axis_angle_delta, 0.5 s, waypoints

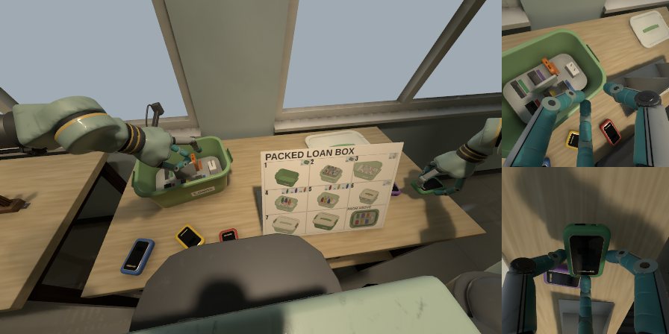R 368 -710 873, 2 6 -100, -88 47 2, 53, tips 0 -39 146, 33 23 146, -21 13 143. L 476 118 1041, 43 -44 -79, 2 -87 50, 23, tips 0 39 147, 8 -5 147, -9 -5 147. Base. Head -9 49. Camera 103 -14 1393, 65 -10 -76, -15 -99 0

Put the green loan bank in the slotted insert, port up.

right position: -5.8 11.4 8.4; rotation: 0.75 -0.66 -0.04 11.7; gripper: 4.2; thumb: 0.0 1.6 -0.4; index: -1.1 -2.2 -0.6; middle: -0.3 0.2 0.2
left position: -0.1 0.0 0.0; gripper: 2.4; thumb: 0.0 0.0 -0.1; index: 0.0 0.0 0.0; middle: 0.0 0.0 0.1
base: 0.0 0.0 0.0
